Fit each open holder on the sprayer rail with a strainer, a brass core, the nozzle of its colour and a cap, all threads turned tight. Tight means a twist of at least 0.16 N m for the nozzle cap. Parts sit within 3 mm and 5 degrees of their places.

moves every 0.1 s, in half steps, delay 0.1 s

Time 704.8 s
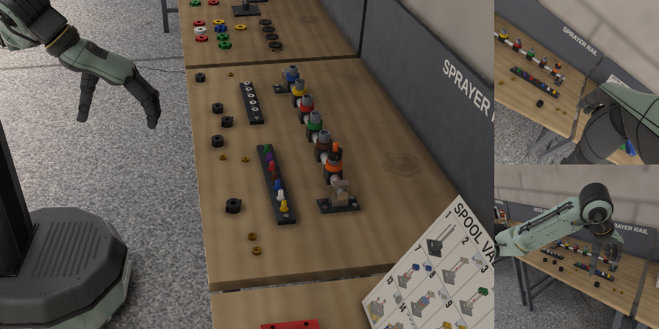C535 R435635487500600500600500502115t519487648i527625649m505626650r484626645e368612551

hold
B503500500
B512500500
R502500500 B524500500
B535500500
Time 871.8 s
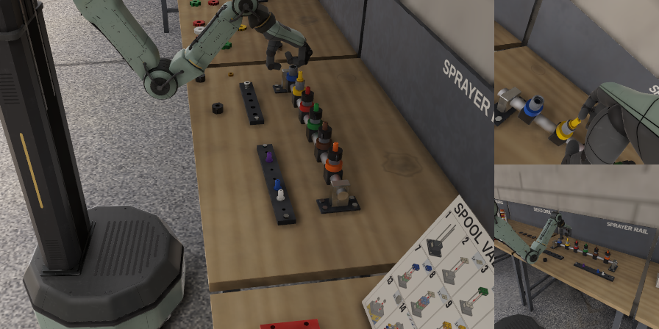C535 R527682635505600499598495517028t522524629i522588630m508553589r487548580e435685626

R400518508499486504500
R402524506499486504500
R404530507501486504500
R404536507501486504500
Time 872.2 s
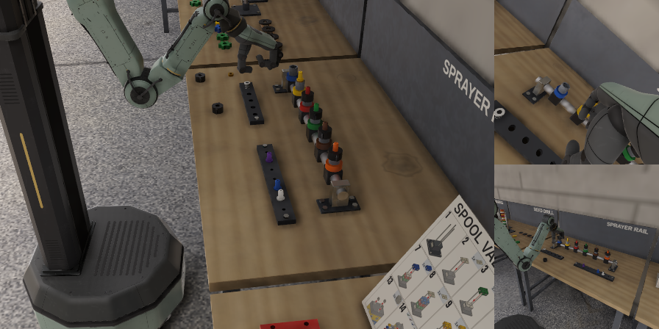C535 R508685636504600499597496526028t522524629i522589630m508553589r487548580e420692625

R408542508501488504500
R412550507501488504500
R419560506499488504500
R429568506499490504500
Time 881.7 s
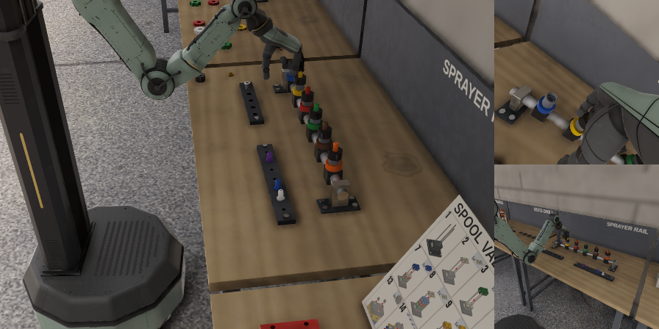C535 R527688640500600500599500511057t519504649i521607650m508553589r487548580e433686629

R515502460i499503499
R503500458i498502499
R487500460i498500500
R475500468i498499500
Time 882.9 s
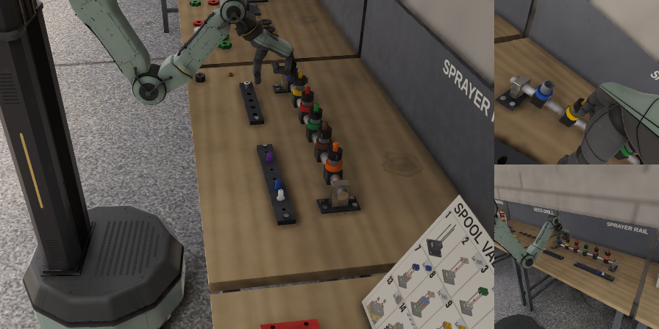C535 R520688634501600500600499510057t519503649i518605650m508553589r487548580e427689626

R533502526i502503500
R541500511i501504500
R540500495i500505500
R535500479i499506499
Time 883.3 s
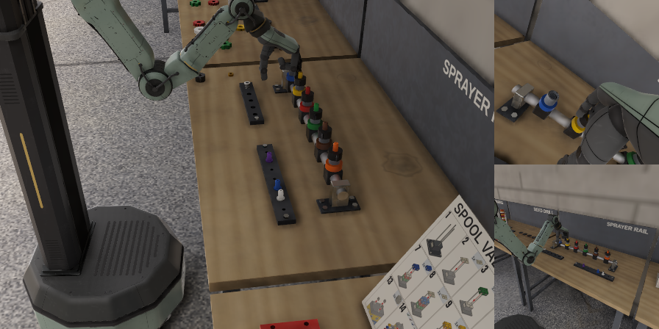C535 R526689640500600500599500510056t519504649i521604651m508553589r487548580e431687629

R524500466
R514500458i498504499
R498500456
R485500460
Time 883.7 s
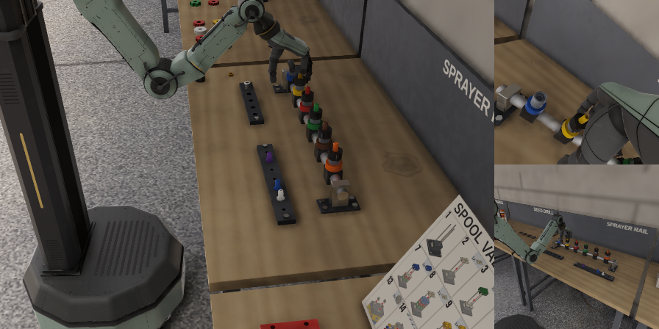C535 R532689634500600500599500511059t519504649i521611650m508553589r487548580e435685626

R478500472i499499500
R475500484i499497500
R475500494i499496500
R475500501i499495501
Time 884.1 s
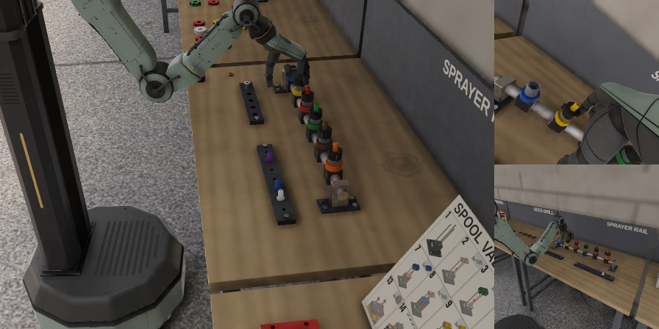C535 R528689628500600500599500511061t519504649i519613649m508553589r487548580e432687624

R480500508i500494501
R481500510i501491501
R483500511i502488502
R485500511i504485502
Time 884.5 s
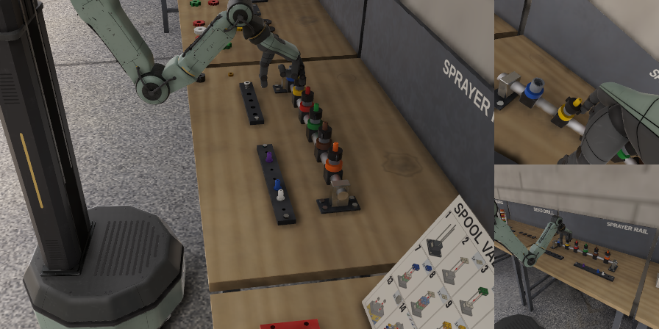C535 R524689628500600500600500510063t519503649i516618648m508553589r487548580e429688624

Ri505482503
R490500510i505480503
Ri506478503
Ri507476503
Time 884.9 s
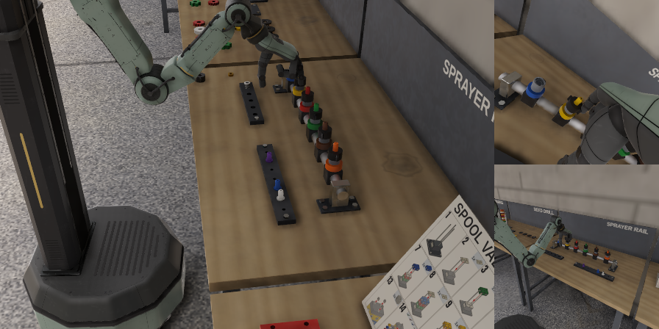C535 R523689628500600500600500509063t519503649i516618648m508553589r487548580e428689624

Ri507475503
Ri507474502
R491500510i507473502
Ri507473502
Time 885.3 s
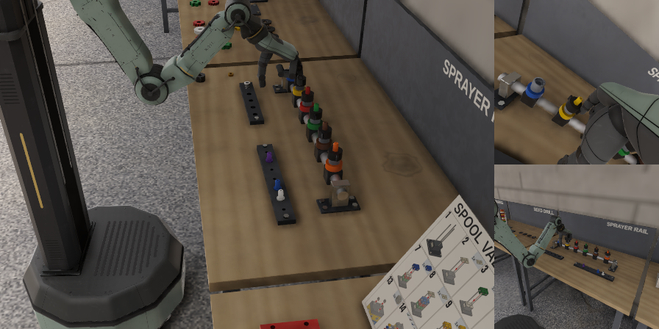C535 R523689628501600500600499508062t519503649i517615649m508553589r487548580e428689624

R492500508i507473501
R497500503i507473501
R505500497i506472501
R506498491i505474500
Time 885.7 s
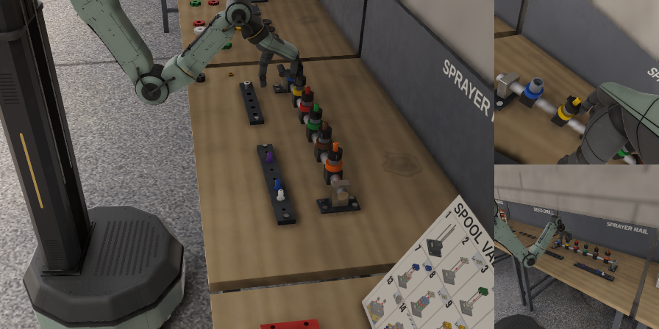C535 R524689628501600500600499508059t519503649i520611650m508553589r487548580e429688624

R505492489
R500480492i502480499
R496466499i499493500
R496456507t500504500i496514500
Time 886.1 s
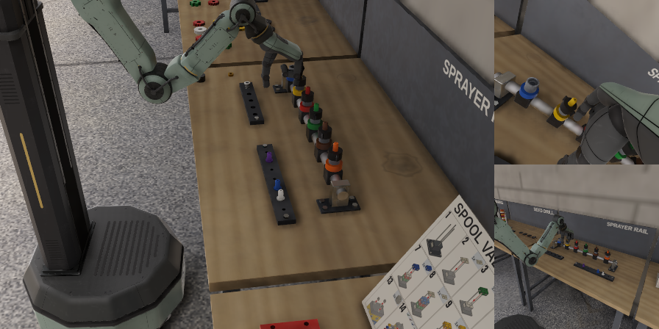C535 R526687626500600500600500510048t519503649i524588650m508553589r487548580e432687623

R492456517t500507500i495517500
R478468542500496500500t500509496i497512499
R462484569500494500500t501510490
R450500585500492502500t502511483i500502500
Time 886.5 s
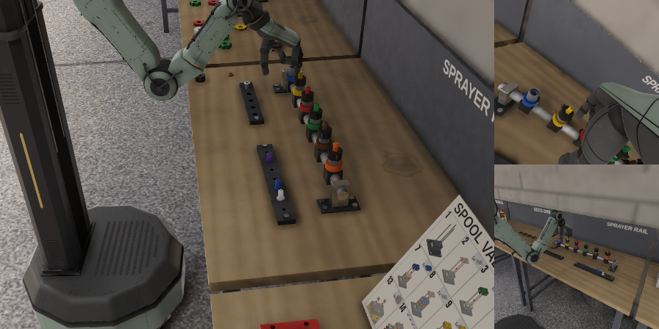C535 R523678630501600500599499511049t519510648i520603650m508553589r487548580e436685624

R449514589500492502500t502509483
R452528585500492500500t502509489
R453536582502492500500t501509496
R454546578502492500500t501505499
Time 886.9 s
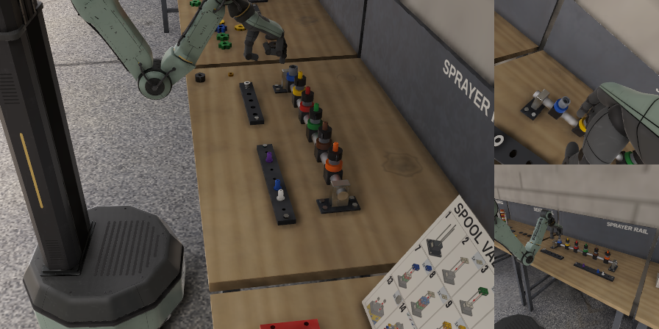C535 R512681649501600499599499517037t522523630i520605650m508553589r487548580e427689632

R458556575502494500500t500505500
R462566567500494500500t500500499i500499500
R466574558500494500500t500502499i500495500m500500499r500500499
R477576540t499492502i500499500m501500500r500501500
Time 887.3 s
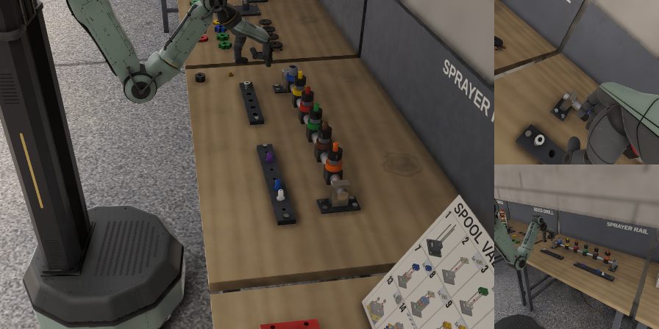C535 R502693665500600500598500522030t522530629i520605650m508553589r487548580e414694636

R484572525502498500500t500495500i500497498m500500501r500501500
R493554513t500499500i500495492m500500501r500500501
R497532503t501507499i501491487
R500514500i502491483
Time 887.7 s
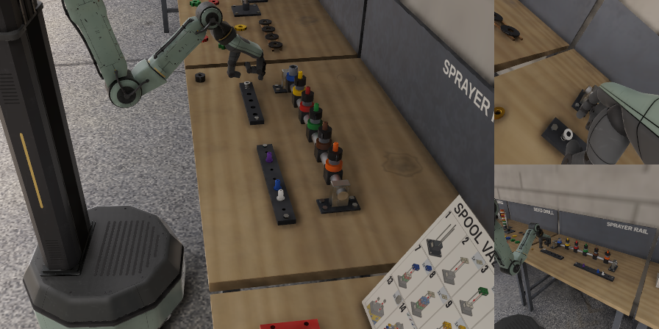C535 R498708672500600500597500524032t522525629i520599647m508552590r487549580e403697634

Rt500505500i502491488
Ri502491494
Ri501490499
Ri501495500
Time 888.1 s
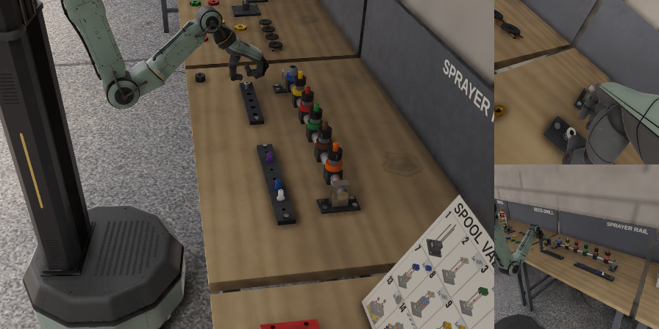C535 R498709672500600500597500524019t522532629i522587631m508552590r487548580e402697633

Ri500496500
Rt500496500
R500502500t500500499i500495499m500500498r500500498
R500510500t500501500i500499500m500500499r500500499
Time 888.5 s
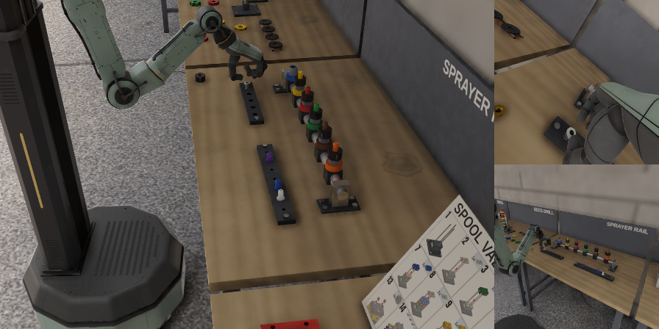C535 R498709672500600500597500524016t522532629i523581631m508552590r487548580e402697633

R500520500t500502499i500498499
R500524500t500500501i500499500m500500501r500500501
R500522500t500503500i500495500
R500516500t500504500
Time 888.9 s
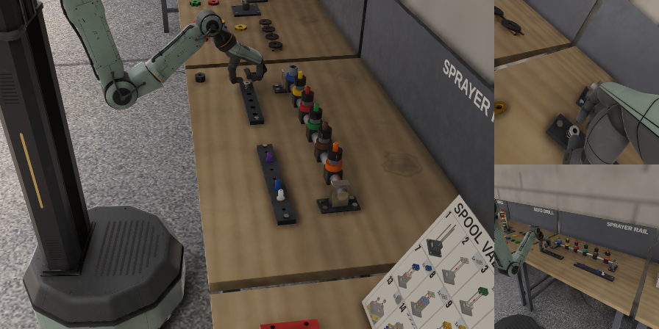C535 R498713672500600500597500524014t522533628i523578630m508552589r487548579e400697633

R500510500t500505500i500495500
Ri501495500
R500502500t500503500i501495500
Rt500499499i500499499
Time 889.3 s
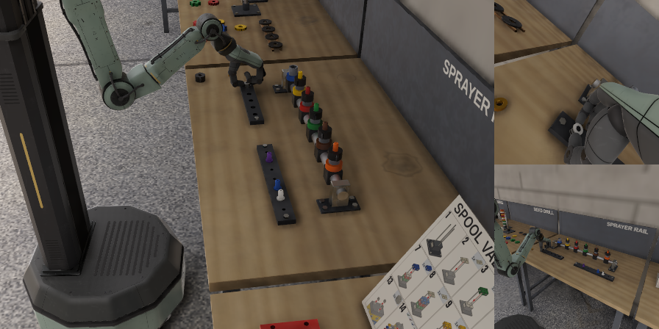C535 R498716672500600500597500524008t522536629i524574631m508552589r487548580e399698632

Rt500502498i500498498m500500497r500500497
Rt501504497i501496497m500500496r500500496
Ri501496498
Rt501505498i501494498m500500496r500500496
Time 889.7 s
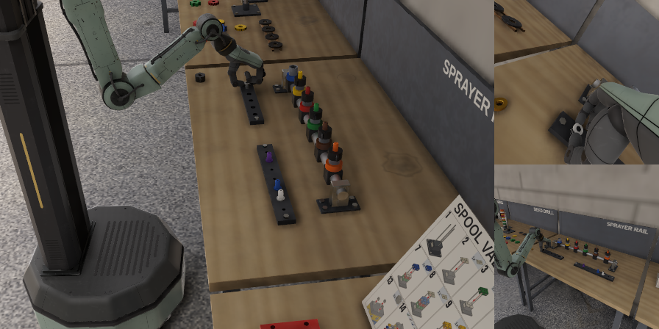C535 R499716672500600500597500524007t522536628i524572630m508552588r487548578e399698632

Rt500504499m500500496
R500498500m500500496r500500497
R500488500m500500496r500501497
R500474500
